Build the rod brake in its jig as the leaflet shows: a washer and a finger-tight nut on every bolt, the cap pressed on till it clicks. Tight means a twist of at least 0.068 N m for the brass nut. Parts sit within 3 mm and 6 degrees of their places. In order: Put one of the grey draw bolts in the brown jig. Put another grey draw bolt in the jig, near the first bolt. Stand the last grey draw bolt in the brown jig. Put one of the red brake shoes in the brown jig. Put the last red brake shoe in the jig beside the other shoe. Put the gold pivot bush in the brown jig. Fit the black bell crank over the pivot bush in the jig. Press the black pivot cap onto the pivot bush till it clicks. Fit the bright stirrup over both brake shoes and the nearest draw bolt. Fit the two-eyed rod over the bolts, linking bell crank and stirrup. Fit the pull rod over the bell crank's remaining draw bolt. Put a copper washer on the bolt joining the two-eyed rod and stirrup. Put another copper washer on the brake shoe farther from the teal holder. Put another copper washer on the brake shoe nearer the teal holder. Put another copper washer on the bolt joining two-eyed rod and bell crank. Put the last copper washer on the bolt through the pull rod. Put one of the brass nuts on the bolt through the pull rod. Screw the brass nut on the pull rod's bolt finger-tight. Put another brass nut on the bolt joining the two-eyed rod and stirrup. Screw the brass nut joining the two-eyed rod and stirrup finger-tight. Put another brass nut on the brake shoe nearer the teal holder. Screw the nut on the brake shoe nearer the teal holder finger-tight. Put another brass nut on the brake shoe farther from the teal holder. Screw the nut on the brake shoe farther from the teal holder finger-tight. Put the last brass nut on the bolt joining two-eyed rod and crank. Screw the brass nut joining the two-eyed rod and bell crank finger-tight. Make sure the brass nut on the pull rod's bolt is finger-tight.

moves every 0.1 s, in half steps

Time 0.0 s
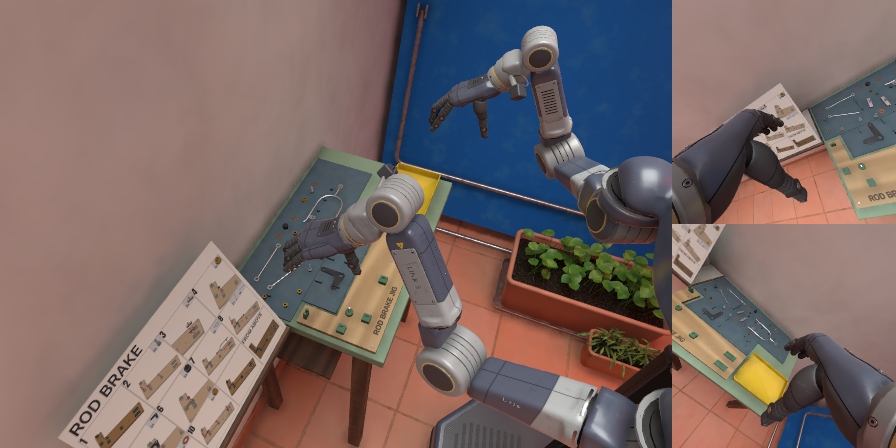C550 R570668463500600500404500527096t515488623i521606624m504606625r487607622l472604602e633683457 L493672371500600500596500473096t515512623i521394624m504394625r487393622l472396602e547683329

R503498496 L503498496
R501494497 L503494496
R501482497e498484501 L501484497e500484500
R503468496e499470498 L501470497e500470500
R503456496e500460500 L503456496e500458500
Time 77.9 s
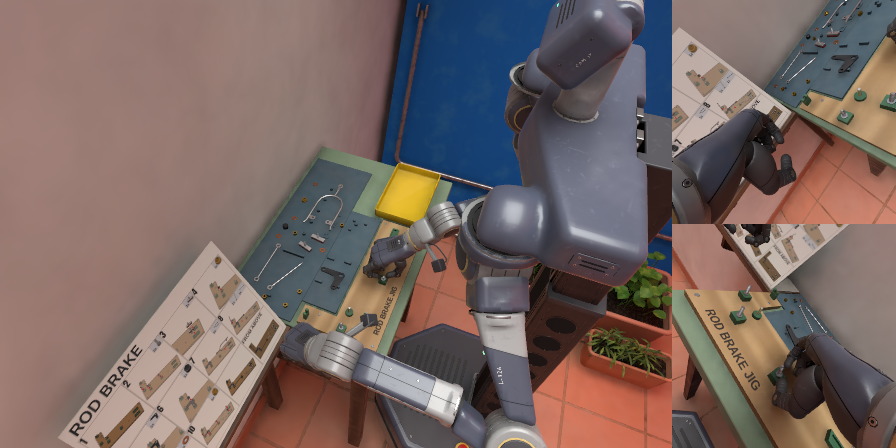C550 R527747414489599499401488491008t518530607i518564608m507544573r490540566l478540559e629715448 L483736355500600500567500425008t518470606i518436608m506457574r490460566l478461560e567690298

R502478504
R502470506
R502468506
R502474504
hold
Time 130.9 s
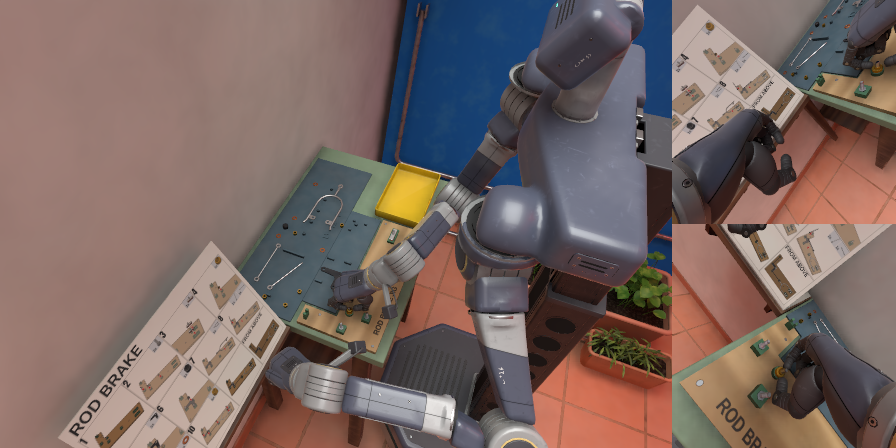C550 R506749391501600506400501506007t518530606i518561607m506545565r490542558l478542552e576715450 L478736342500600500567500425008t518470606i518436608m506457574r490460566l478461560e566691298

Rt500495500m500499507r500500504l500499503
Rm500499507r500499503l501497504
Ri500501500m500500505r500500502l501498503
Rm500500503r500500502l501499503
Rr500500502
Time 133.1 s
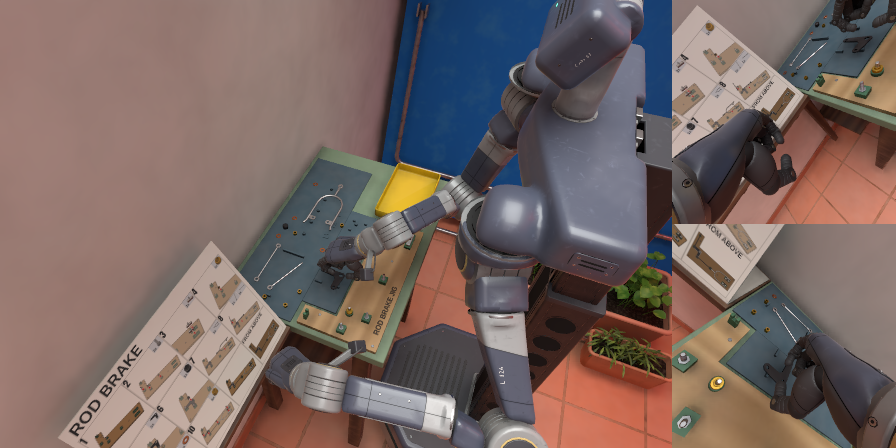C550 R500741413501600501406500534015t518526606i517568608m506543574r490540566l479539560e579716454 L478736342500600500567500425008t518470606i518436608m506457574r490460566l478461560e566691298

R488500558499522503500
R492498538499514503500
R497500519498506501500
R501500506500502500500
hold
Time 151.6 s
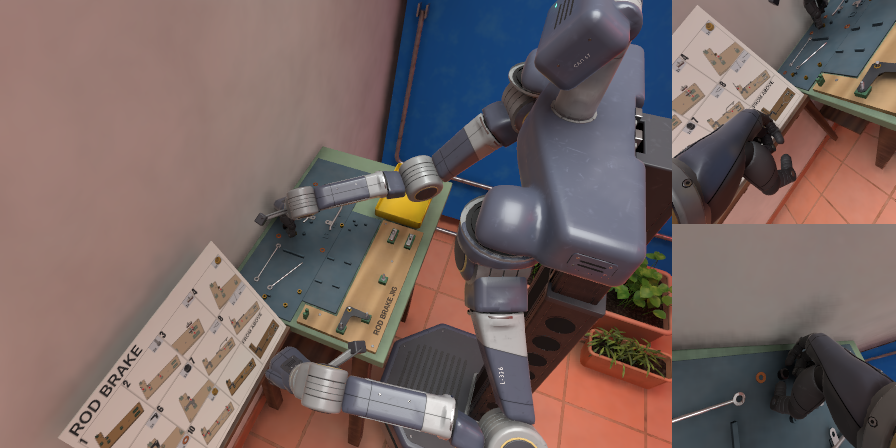C550 R462753460500600500456500590016t517525607i517568608m506544574r490540566l479539559e551700455 L477736342500600500567500425008t518470606i518436608m506457574r490460566l478461560e566691298

hold
Ri501494500
Rt500502500i500495500
Ri500495500
Rt500502500i500495500
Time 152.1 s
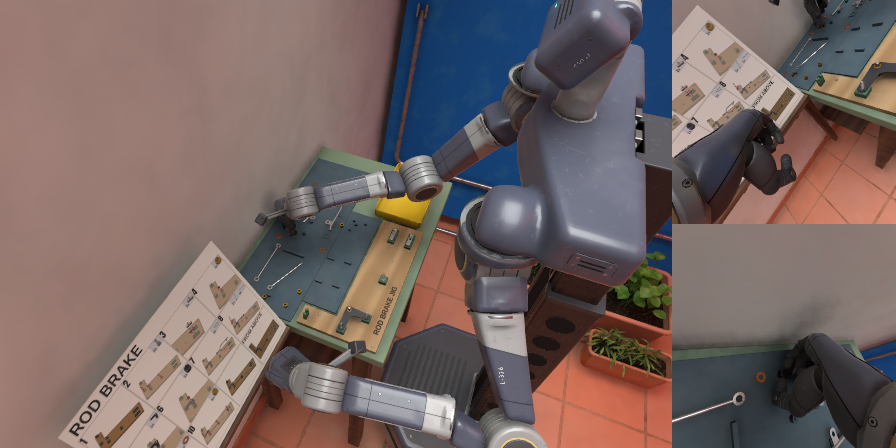C550 R462753460500600500456500590006t517531607i518560608m506544574r490540566l479539559e551700455 L477736342500600500567500425008t518470606i518436608m506457574r490460566l478461560e566691298

Rt500503500i501494500
Rt500500499i500499499
R503500501t501502498i501497498m500500499r500500499
Rt501505497i501496497m500500497r500500497l501501498
Rt501506497i501495497
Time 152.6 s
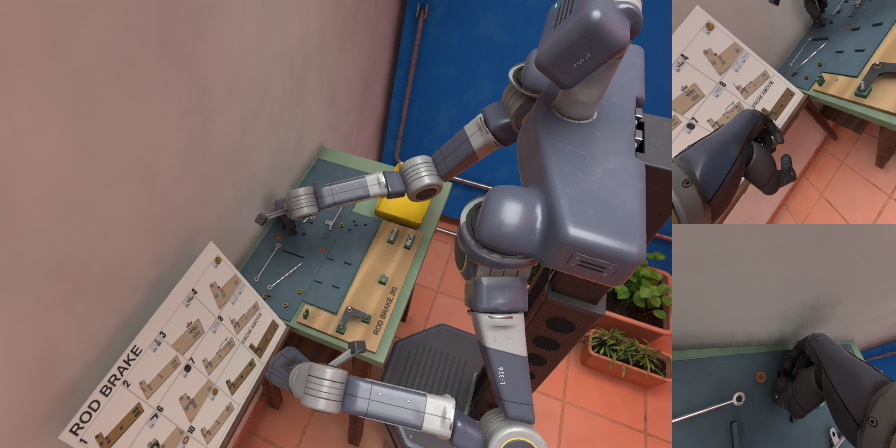C550 R462753460500600500456500590004t518532606i519558608m506544572r490540565l479539558e551700455 L477736342500600500567500425008t518470606i518436608m506457574r490460566l478461560e566691298

Rt500506498i501493497m500500497r500500497l501501497
Rm500500497r500500497
Rm500500497l500500498
Rm500500497r500500497l500500498
R503494501
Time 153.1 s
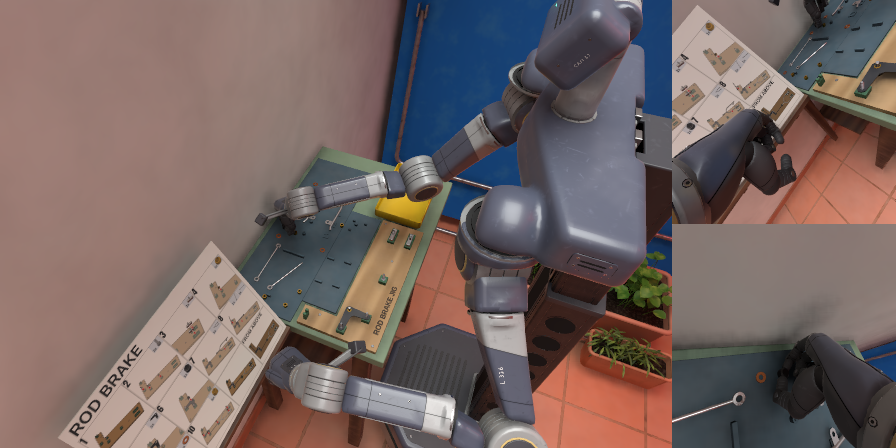C550 R462753460500600500456500590003t518533606i518558608m506544567r490540561l479540555e551700455 L477736342500600500567500425008t518470606i518436608m506457574r490460566l478461560e566691298

R506474498m500500497r500501497l500501498
R509450492500496500500
R521438469500484500500m500500497r500501497l500501498
R536440443500470500500
R555464415500452500500
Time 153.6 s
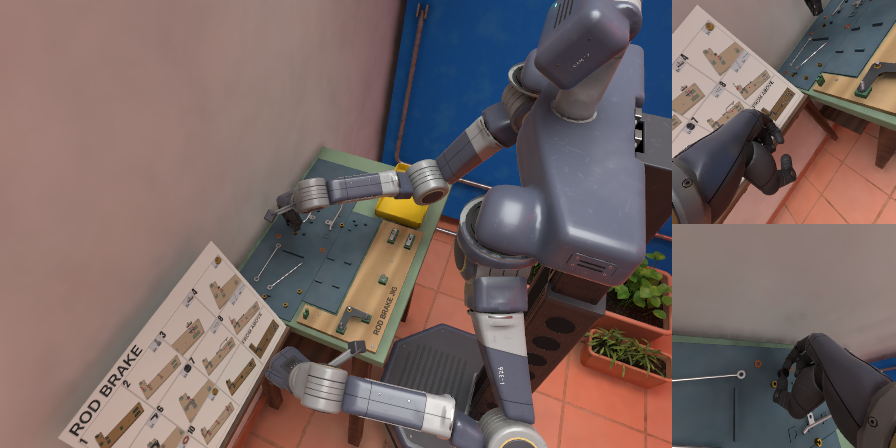C550 R468740451500600500442499581003t518533606i518558608m507544564r490541557l478541552e556703455 L477736342500600500567500425008t518470606i518436608m506457574r490460566l478461560e566691298

R566488395500436500500m500501499r500501499l500501499
R571500387499430498500
R573500386499430498500
R573500386500430500500r500501499
R570500385498428501500
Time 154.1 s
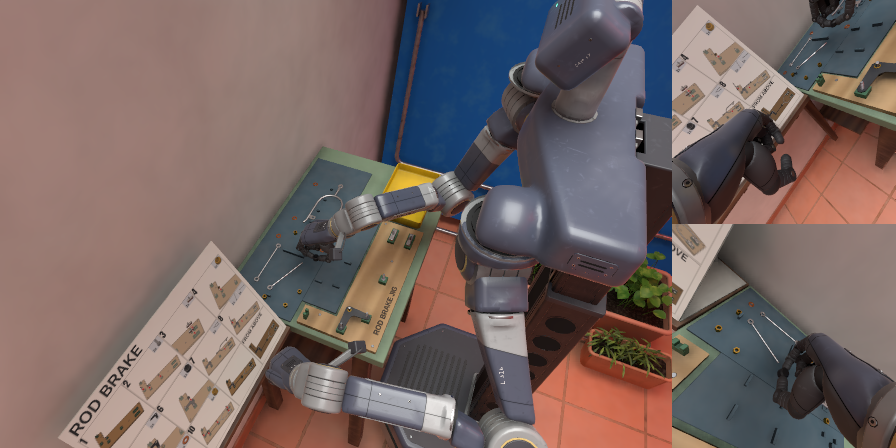C550 R487739419500600501404499528003t518533606i518558608m507545563r490542556l478542551e573714455 L478736342500600500567500425008t518470606i518436608m506457574r490460566l478461560e566691298

R569500388497430499500
R569500392499432498500
R561502404499442498500e510502502
R549506422498454501500e503500503
R532512449498472501500
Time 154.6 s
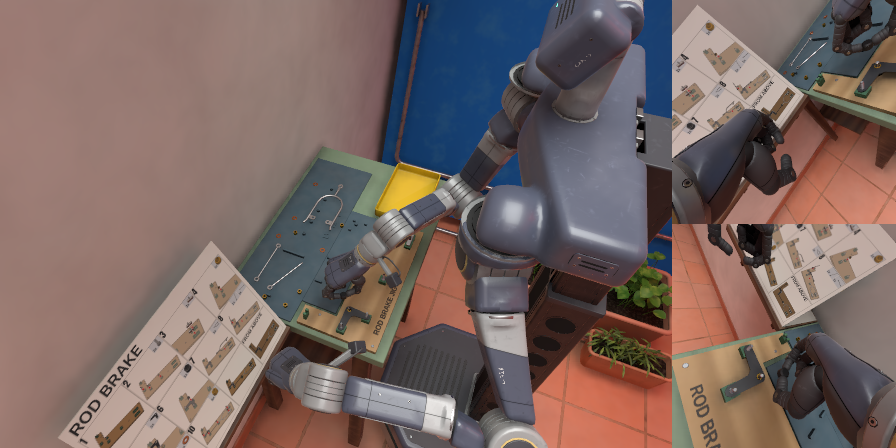C550 R502740395500600501403500477003t518533606i518558608m507545563r490543556l478542551e578716455 L477736342500600500567500425008t518470606i518436608m506457574r490460566l478461560e566691298

R519516474497488499500
R510510489
hold
hold
R502500504
hold
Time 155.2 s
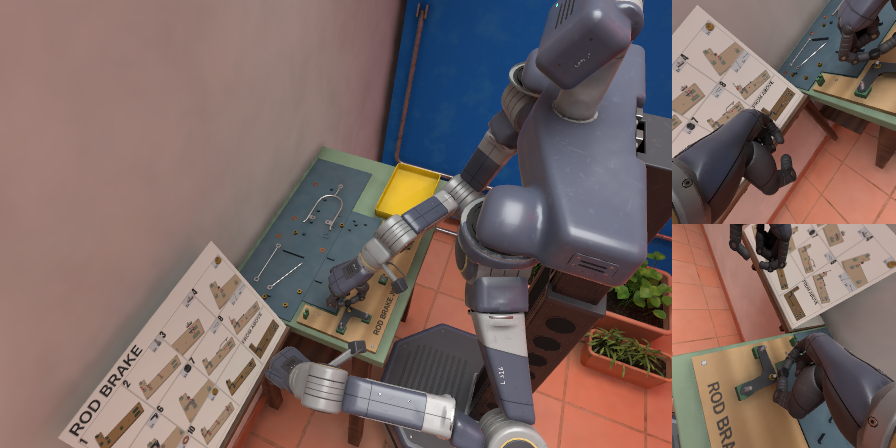C550 R504742391500600500404500472003t518533606i518558608m507545563r490543556l478542551e579716455 L477736342500600500567500425008t518470606i518436608m506457574r490460566l478461560e566691298

hold
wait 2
R504502498t501509496i502489494r499500501
R507504497t501514493i503485491
R509506496i503484490r500501500
R507506497t502515492
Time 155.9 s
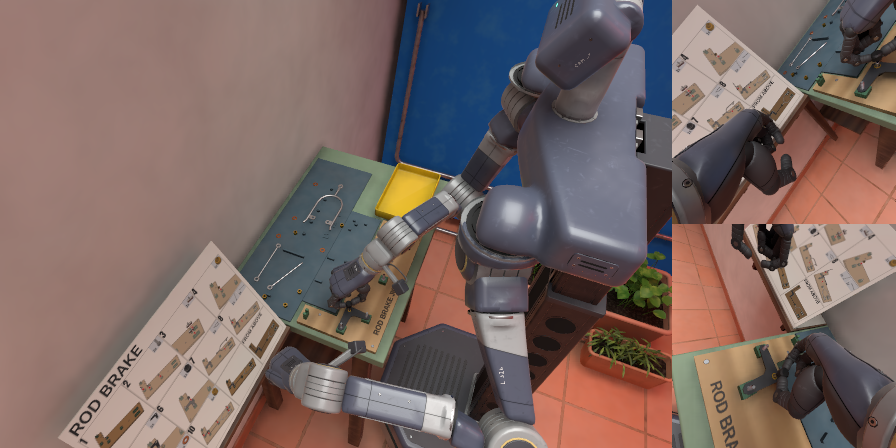C550 R505743390500600500404500472003t518533606i519558608m507545563r490543557l478542551e580716455 L477736342500600500567500425008t518470606i518436608m506457574r490460566l478461560e566691298

R506506498i503483490
R502504499
R503504501
R503504501
R503506501
